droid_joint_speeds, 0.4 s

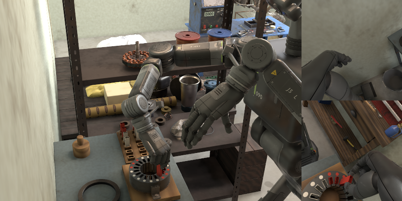R joints 83 31 -96 85 118 -64 -70, 432 -55 112, 0 -2 -100, -41 91 -2, 5, tips 15 32 124, 16 60 125, 7 45 63, -10 42 56, -22 42 51. L joints 105 55 -63 114 82 -103 54, 423 238 432, 0 0 -100, -100 0 0, 96, tips 15 12 123, 21 -106 124, 4 -106 125, -13 -107 122, -28 -104 102. Torso joints 351. Camera 806 901 964, -29 -81 -50, -94 34 0

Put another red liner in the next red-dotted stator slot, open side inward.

[0.00, 0.01, 0.00, 0.00, 0.00, 0.00, 0.00, 1.00, 0.000, 0.000, 0.000, 0.000, 0.000, 0.000, 0.000, 0.000, 0.000, 0.000, 0.000, 0.000, 0.000, 0.000, 0.000, 0.00, -0.01, 0.00, 0.00, 0.00, 0.00, 0.01, 0.00, 0.000, 0.000, 0.000, 0.000, 0.000, 0.000, 0.000, 0.000, 0.000, 0.000, 0.000, 0.000, 0.000, 0.000, 0.000, 0.000]
